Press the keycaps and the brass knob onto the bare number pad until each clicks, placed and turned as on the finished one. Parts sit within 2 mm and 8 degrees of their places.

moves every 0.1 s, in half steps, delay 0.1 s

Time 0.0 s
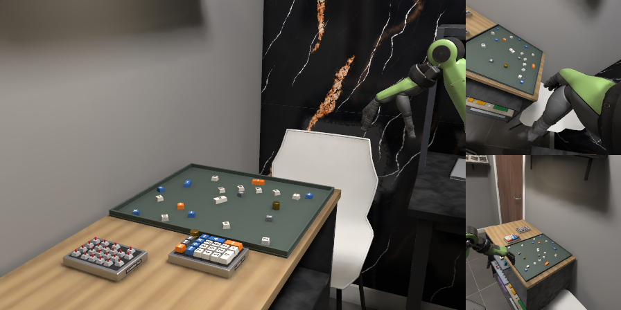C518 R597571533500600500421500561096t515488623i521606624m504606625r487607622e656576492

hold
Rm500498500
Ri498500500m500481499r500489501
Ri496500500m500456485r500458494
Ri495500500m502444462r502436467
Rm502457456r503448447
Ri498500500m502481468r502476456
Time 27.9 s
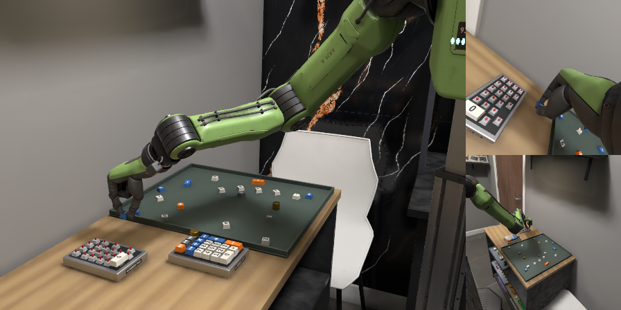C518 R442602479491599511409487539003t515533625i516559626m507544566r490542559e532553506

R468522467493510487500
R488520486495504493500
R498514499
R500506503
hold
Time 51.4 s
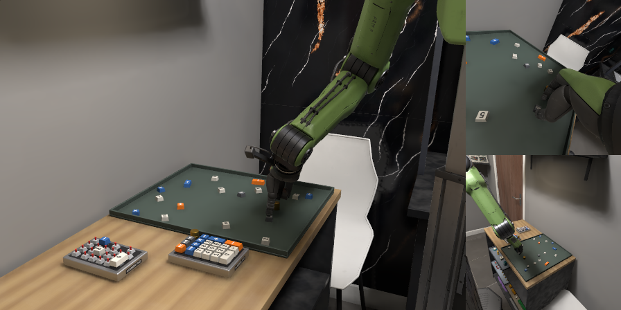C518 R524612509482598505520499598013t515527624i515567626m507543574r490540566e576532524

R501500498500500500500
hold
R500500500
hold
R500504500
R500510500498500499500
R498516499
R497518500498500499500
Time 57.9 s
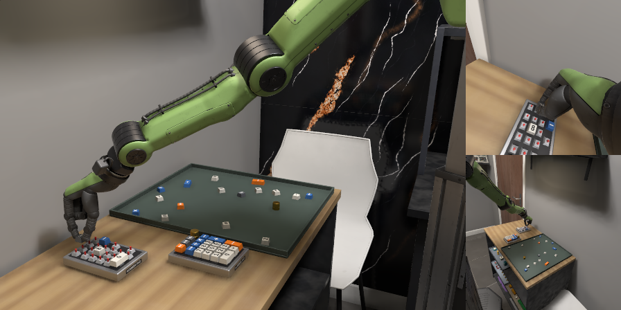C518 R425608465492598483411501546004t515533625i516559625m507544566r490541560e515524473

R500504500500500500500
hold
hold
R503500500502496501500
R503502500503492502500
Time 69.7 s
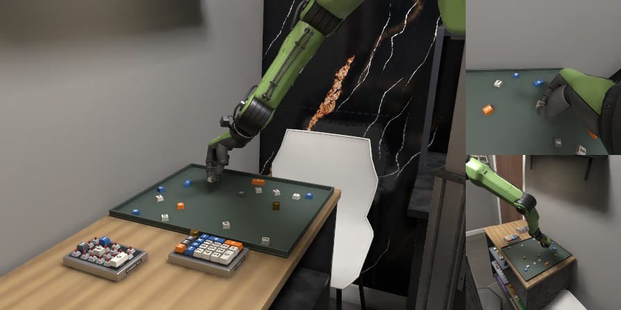C518 R487606547477595481448504586003t515534624i516560625m506544567r490541560e554501542

R448468426484464500500
R446470420483464502500
R446470417483464505500
R444468416481466508500
R446466414480466510500
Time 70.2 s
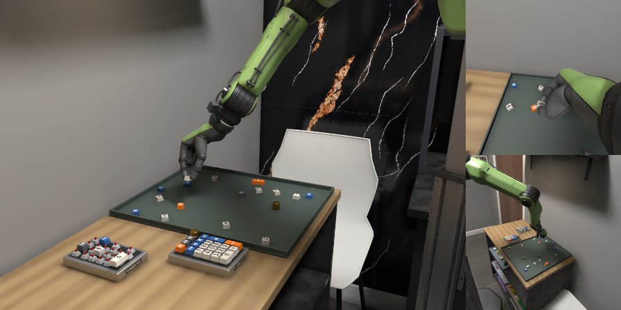C518 R473598526484591461423513563003t515534624i516560625m506544567r490541560e545494542

R447462415481466511500
R450458418483466512500
R453456420483468515500
R459452422483468515500
R467448423483468515500
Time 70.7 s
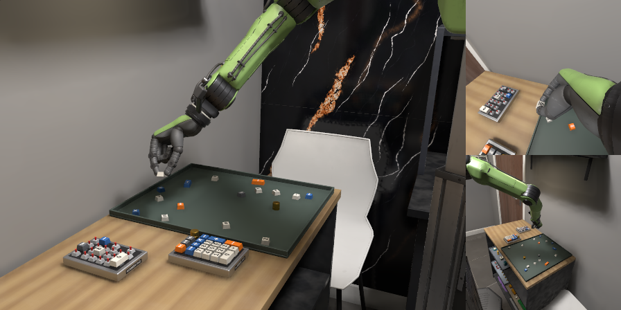C518 R460586503489581443407512534003t515534624i516560625m506544567r490541560e539494539

R471446424483468515500
R477444426483468515500
R481440427483466515500t501506499i500495499m500500499r500501499
R486436428482466516500
R489432430482468516500
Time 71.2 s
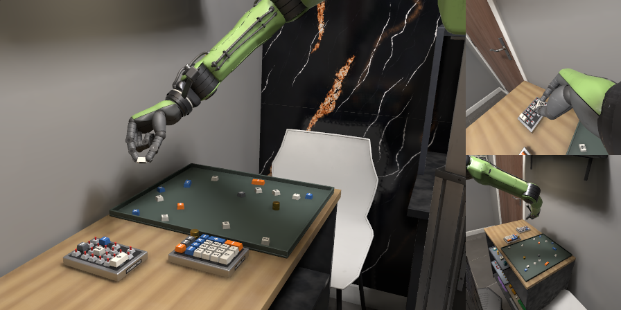C518 R454571482499571430400501503003t515535624i516561625m506544567r490542559e533493537

R492428433484470518500
R495424432482470519500
R496420434482470519500
R498418438482470519500
R499416440481472521500
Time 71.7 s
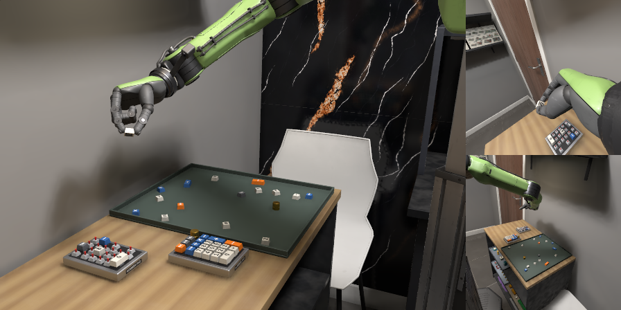C518 R453550464509560421404483476003t515535625i515561625m507544567r490542559e529491535

R503412441481472521500
R507410442481472521500
R512408446481472521500
R515408448481474524500
R520410452483474522500
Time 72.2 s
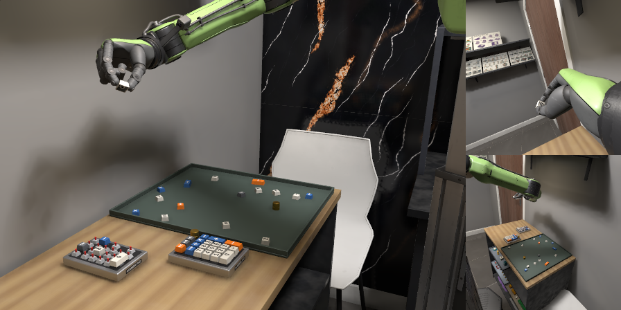C518 R455526449519549415418460458003t515535625i515561625m507544567r490542559e524489532

R520426462486478517500
R518446474489484511500
R511472486492492507500
hold
hold
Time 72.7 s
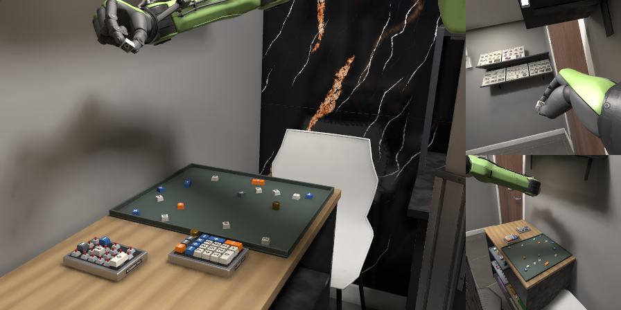C518 R459512441526544414431446452003t515535625i515561625m507544567r490542559e521487531

hold
hold
hold
R500504500
R500510500e500508500
R500518500e500518500
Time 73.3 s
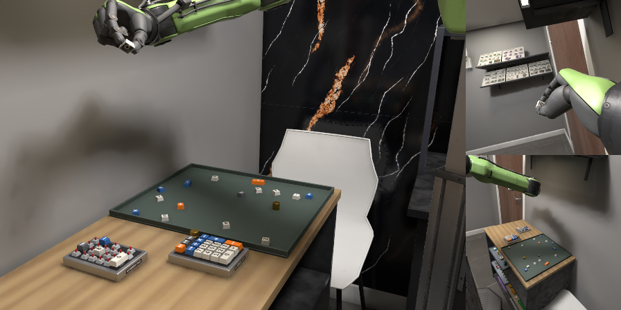C518 R459512442526544414431446452003t515535625i515561625m507544567r490542559e522488531

R500524500e498524499
R500530500e500530500
R500536500e500536500
R500544500e500542500
R498550499e500546500
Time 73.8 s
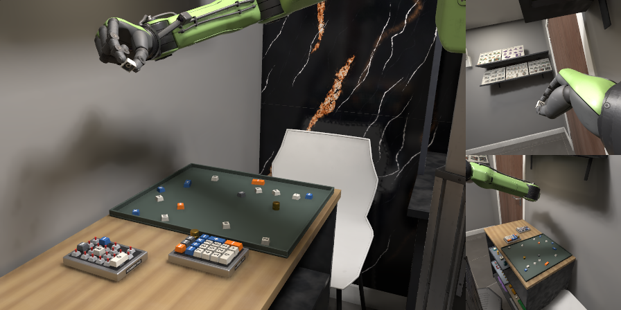C518 R459520442526544414431446452003t515535625i515561625m507544567r490542559e522495531

R498552499e502548501
R500552497e502548501
R500548497e500546500
R498544499e500544500
R498544499e500544500
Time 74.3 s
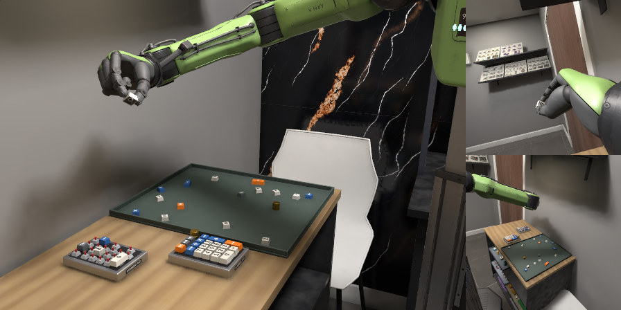C518 R459534442525544414430446452003t515535625i515561625m507544567r490542559e522508531

R498546499e500544500
R498548499e500546500
R498548499e500546500
R498548499e500546500
R500548497e500546500
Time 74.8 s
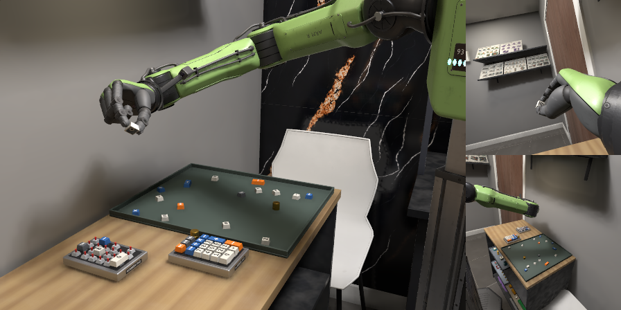C518 R459546442525544414430446452003t515535625i515561625m507544567r490542559e522520531

R500544497e500544500
R498544499e500544500
R498546499e500544500
R500548500e500546500
R500548500e500546500
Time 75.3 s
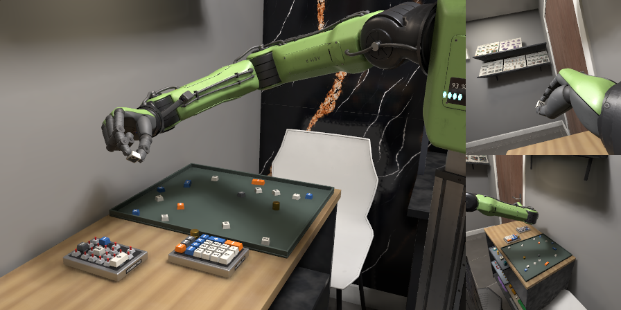C518 R459559442525544414430446452003t515535625i515561625m507544567r490542559e522533531

R498548499e500546500
R498548499e500546500
R498548499e500546500
R498548499e500544500
R498546499e500544500
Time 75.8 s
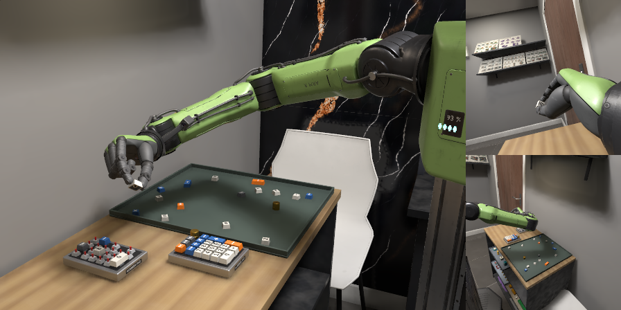C518 R459571442525544414430446452003t515535625i515561625m507544567r490542559e522545531

R500544497e500544500
R500546497e500544500
R498548499e500546500
R498548499e500546500
R498546499e500544500
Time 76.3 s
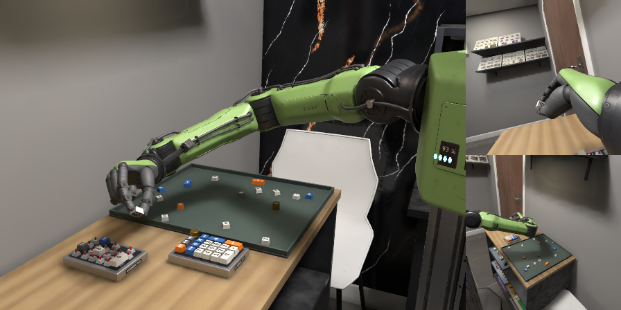C518 R459584442525544414430446452003t515535625i515561625m507544567r490542559e522558531

R498546499e500544500
R500546500e500544500
R500546500e500544500
R498546499e500544500
R498542499e500542500
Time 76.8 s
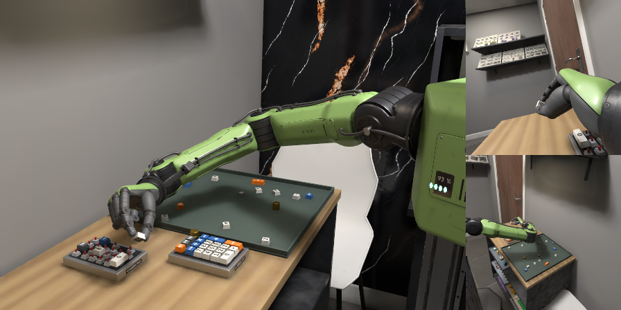C518 R459596442526544414431446452003t515535625i515561625m507544567r490542559e522570531

R500536497e497538500
R501528498t500505498e497530500
R500520500e500520500
R500514500e500514500
hold
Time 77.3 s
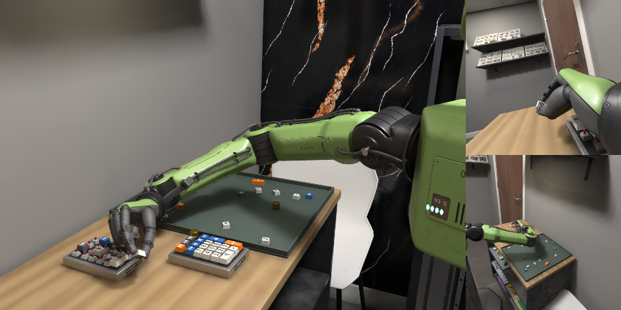C518 R459604442526544414431446452003t515535624i515561625m507544567r490542559e521579531

hold
hold
hold
R497496508509498502500
R489490517518496504500
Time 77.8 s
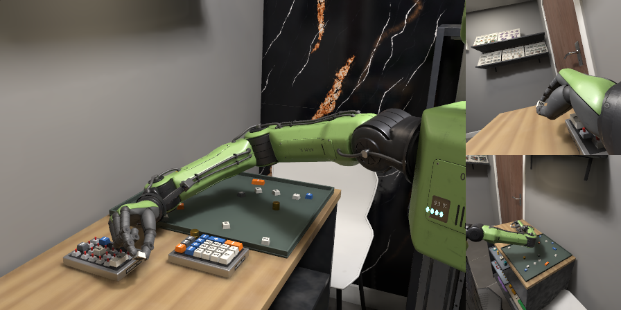C518 R459604442526544414431446452003t515535624i515561625m507544566r490542559e521580531

R485486526525494507500
R481486531529492508500
R478488531532492508500
R479492530535492507500
R478496528535492507500
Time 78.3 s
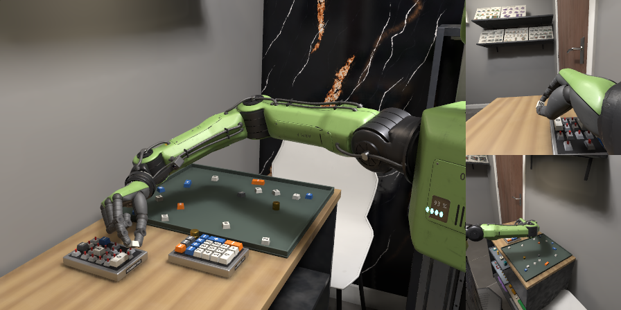C518 R454602450527566430437457435003t515535624i515561625m507544566r490542559e516562530

R478498528533492506500
R475498529533492506500
R473498525535492507500
R473500522535492507500
R472504519533490506500
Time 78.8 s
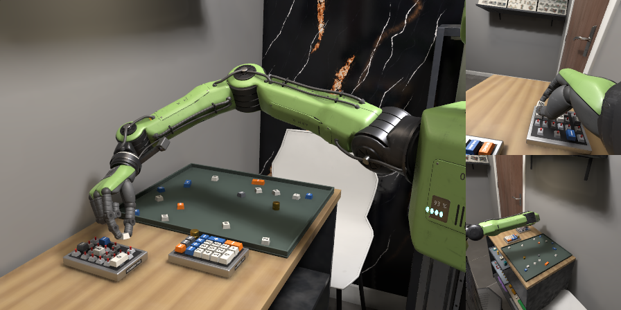C518 R447602458527585456445476420003t515535624i515561625m507544566r490542559e510543522

R474512517533490506500
R476520511533490506500
R481522508528492504500
R486518504520494503500
R493516502512498501500
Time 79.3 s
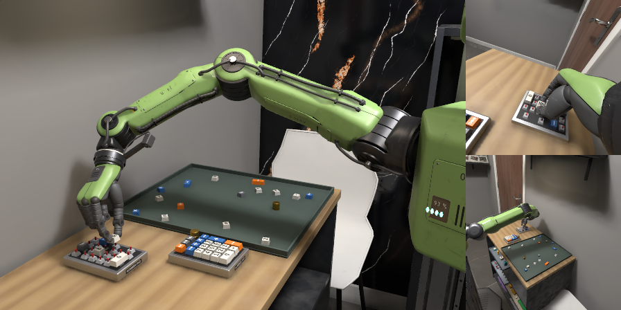C518 R441607463526595483452497412003t515535624i515561625m507544566r490542559e503534508

R498514499
R500508500502500501500
hold
hold
hold
R500502497500502500500
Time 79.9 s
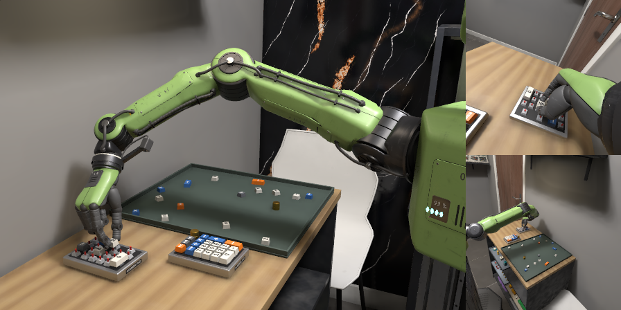C518 R441609463525596487453500412003t515535624i515561625m507544566r490542559e502533505

R500504497501504498500
R500504497501504498500
R501504498
R501504498
hold
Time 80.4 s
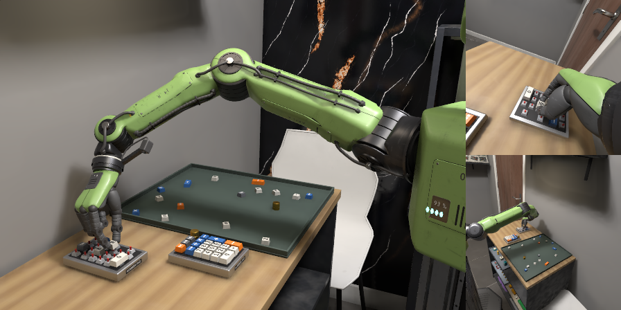C518 R441610463525596487451501413003t515535624i515561625m507544566r490542559e502533505

R500500500
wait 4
R500498500501500498500
hold
hold
hold
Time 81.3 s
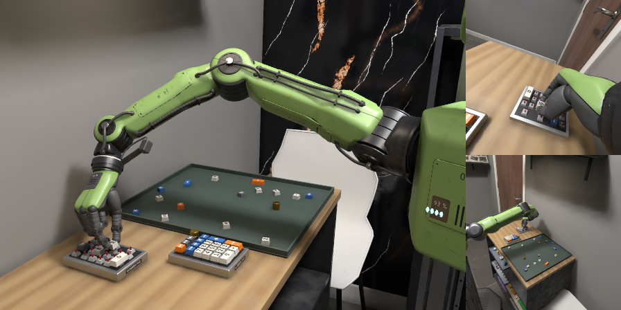C518 R441610463526596487451501413003t515535624i515561625m507544566r490542559e501533505

Rt500502499i500497499
Rt501500500i500499500
Rt500499500i500502500
Rt500498500i500503500
Rt500497500i500503500
hold
Rt500498500m500500502r500499503
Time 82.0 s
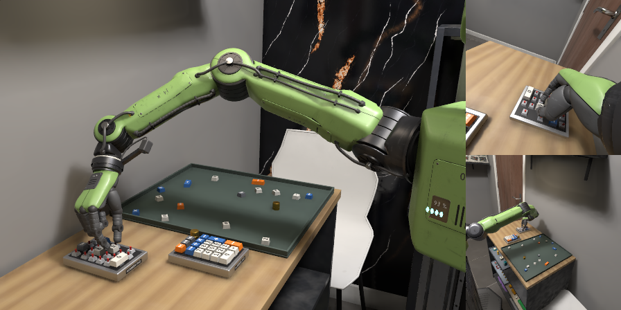C518 R441610463526596487451501413008t515531624i516563625m507544566r490542559e501533505

Rt500498500m500501504r500499505
Rr500499505
Rm500501503r500499504
R500498500m500500502
R500494500m500500502
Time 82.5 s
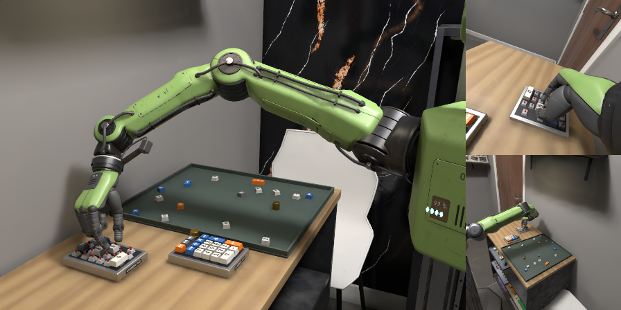C518 R441610463526596487451501413011t515529624i516564626m507545571r490541565e501533505

R500492500r500500501
Rm500500502
R500498500500500500500
Rm500499501
Rm500499501
R503500502501498498500
R507498511505494491500
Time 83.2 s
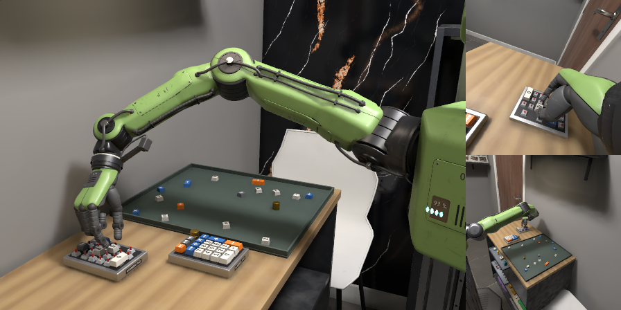C518 R441609463526596487451501413010t515529624i516564626m507544574r490540566e501533504

R509496515507494488500
R509498515508496486500
R509500512507498488500
hold
hold
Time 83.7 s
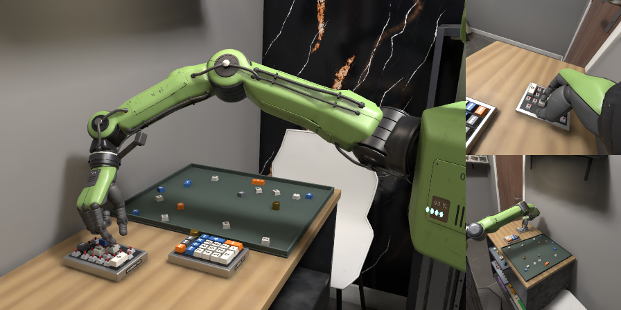C518 R443608466536593493455511411010t515529624i516564626m507544574r490540566e500533501

hold
R500502500
R500512500e500512500
R500518500e500520500
R500514500e500518500
Ri499502500
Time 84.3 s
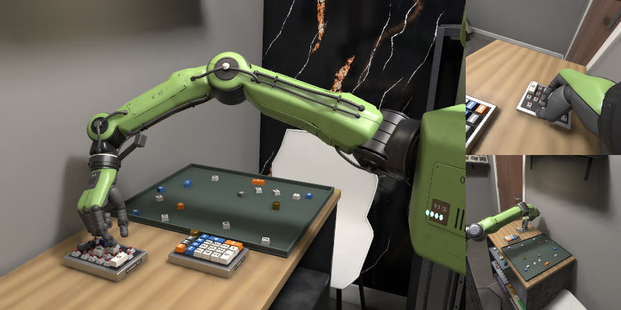C518 R443610466536593493455511411009t515529624i516563625m507544574r490540566e499535501

hold
Ri498504501
hold
Ri498504501
R500506503i498505501
R500500503e500492500
R500494500i499505501e500486500
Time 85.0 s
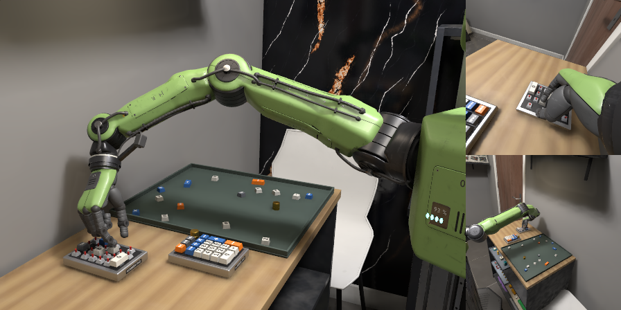C518 R443610466536593493455511411010t515529624i515563625m507544574r490540566e500536501

R500492500i499504501
Ri500499500
R500498500
Ri500497499
hold
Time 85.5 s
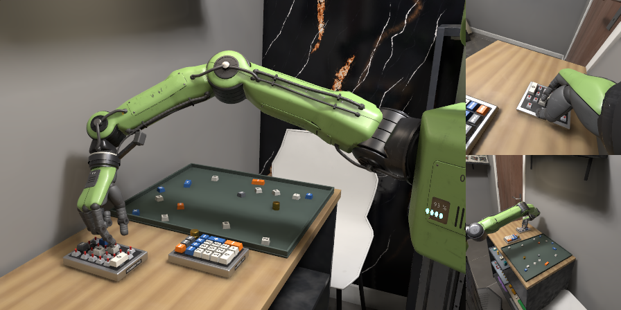C518 R443609466536593493455511411011t515529624i515566626m507544574r490540566e499534501

Ri500499500
R501498498500498500500
R504498498
R504498498500498500500
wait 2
R500500500
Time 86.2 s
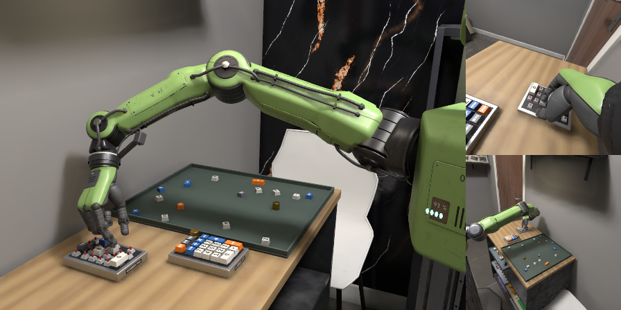C518 R444608466537593494456511411011t515529624i515565626m507544574r490540566e499534500

R500506500
R500514500e500512500
R500518500e500520500
R500514500
hold
hold
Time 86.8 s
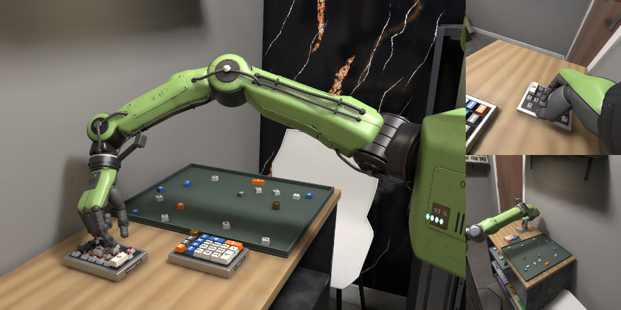C518 R443610466536593494456511411010t515529624i515563625m507544574r490540566e499536500

R503510502
R502500501i499503500e498492499
R502484501e498476499
R502466501e498462499
R503448500i500500501e498454499
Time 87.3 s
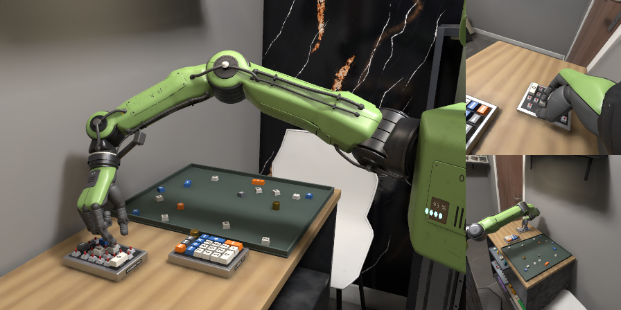C518 R443607466537593494456511411011t515529624i515565625m507544574r490540566e499534500

R502442501i500499500e500452497
R500446500e501452498
R500450500e500454500
R503452500e500454500
R503454500e500454500
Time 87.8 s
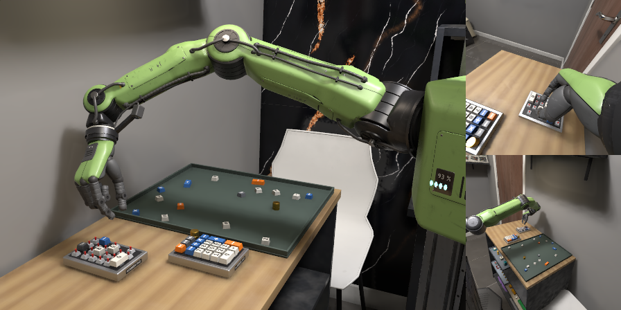C518 R443593466537593494457511411010t515529624i515564625m507544574r490540566e499521500

R503454500e500456500
R500456500e500456500
R500458500e500456500
R503464500e500458500
R503476500e499470502
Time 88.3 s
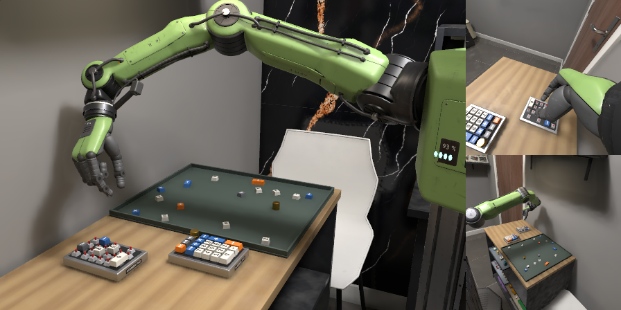C518 R443581466537593494456511411010t515529624i515564625m507544574r490540566e499509500

hold
hold
hold
hold
hold
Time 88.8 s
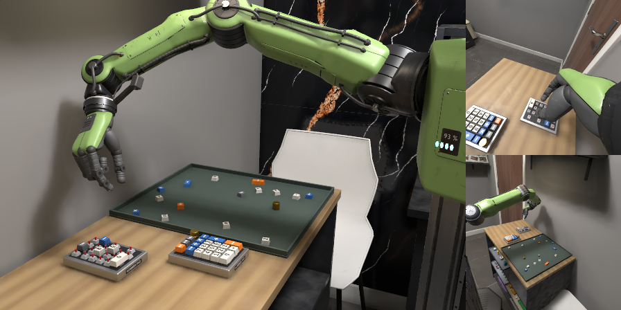C518 R443580466537593494456511411010t515529624i515564625m507544574r490540566e499505500

R506512518495494503500t500498500i500502500
R513526538488488509500
R524546560482484514500
R532558569476480517500
R541562571474480520500
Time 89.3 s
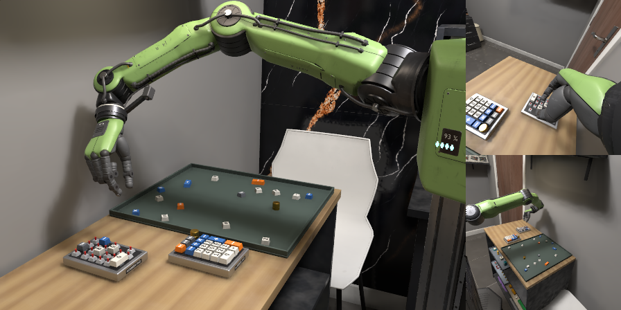C518 R447587475530594488464499407013t515527624i515566625m507544574r490540566e502510508

R544560570476480521500
R547560570477480523500
R548560568477482523500
R544550555482486519500
R534536537489490514500
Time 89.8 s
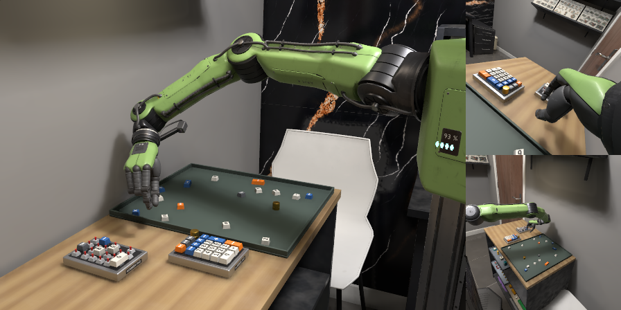C518 R458603493514594470484472405013t515527624i515566625m507544574r490540566e511527525

R519518518495494506500
R506504505499498502500
hold
hold
R500496500
R501488498e500488500
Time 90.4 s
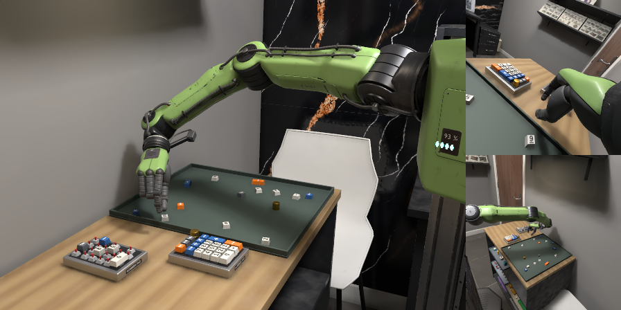C518 R461606496511594467488468406013t515527624i515566625m507544574r490540566e515531528

R501474498e500474500
R501460498e500460500
R501452498e500456500
R501444498e498452499
R500442500e498452499
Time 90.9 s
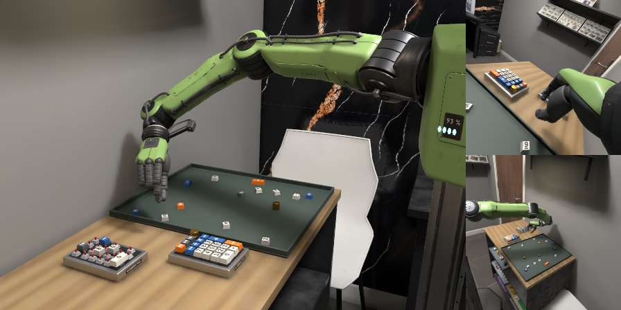C518 R461599496511594467488468406013t515527624i515566625m507544574r490540566e515524528

R502448501e498454499
R503452500e500454500
R504454498e500456500
R504452498e500454500
R503452500e500454500
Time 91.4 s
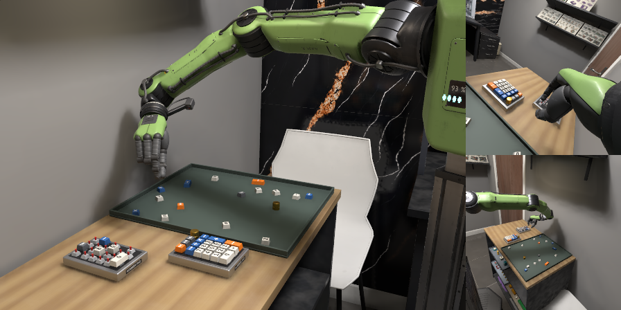C518 R461585496512593466489468406013t515527624i515566625m507544574r490540566e514511528

R503450500e500454500
R503452500e500454500
R501452498e500454500
R503458500e500456500
R503468500e502460501
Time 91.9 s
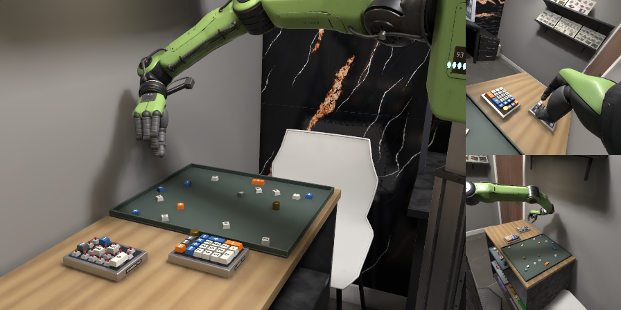C518 R461572496512593466489468406013t515527624i515566625m507544574r490540566e514498528

R503482500e502476501
hold
hold
hold
hold
